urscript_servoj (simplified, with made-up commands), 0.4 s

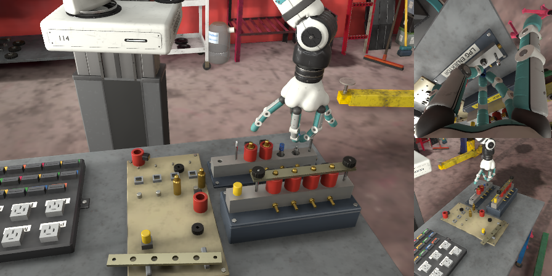R joints -65 48 89 0 43 55, 310 541 960, 0 0 -100, 98 17 0, 8, tips 0 -12 147, 100 -33 140, 7 10 147, -7 9 147, -99 -32 140. Torso joints 804. Camera 1068 368 1477, -81 -5 -58, -6 100 1
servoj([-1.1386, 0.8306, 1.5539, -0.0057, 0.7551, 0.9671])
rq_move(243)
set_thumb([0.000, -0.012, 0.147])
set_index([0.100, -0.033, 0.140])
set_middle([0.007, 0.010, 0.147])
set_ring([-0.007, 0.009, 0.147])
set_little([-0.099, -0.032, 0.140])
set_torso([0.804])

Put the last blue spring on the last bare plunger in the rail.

servoj([-1.1390, 0.8463, 1.5492, -0.0009, 0.7383, 0.9722])
rq_move(255)
set_thumb([0.000, -0.006, 0.144])
set_index([0.105, -0.034, 0.136])
set_middle([0.005, 0.005, 0.145])
set_ring([-0.003, 0.004, 0.144])
set_little([-0.098, -0.032, 0.140])
